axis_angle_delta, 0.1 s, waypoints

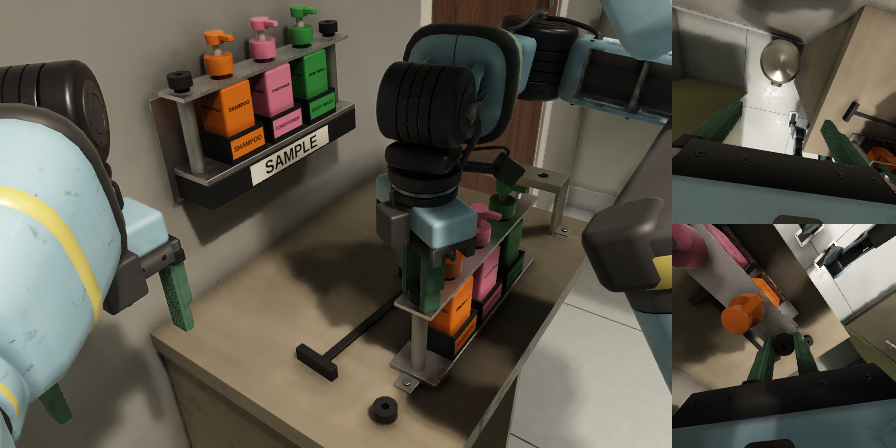R 390 54 923, 0 1 -100, -88 48 1, 26. L 518 322 978, 0 0 -100, 0 -100 0, 110. Base. Camera 162 465 1309, 54 -65 -54, -79 -61 -6

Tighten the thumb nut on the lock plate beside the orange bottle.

right position: 0.0 0.1 0.0; rotation: 0.00 0.00 -1.00 2.9; gripper: 2.0
left position: 0.0 -0.1 0.0
base: 0.0 0.0 0.0
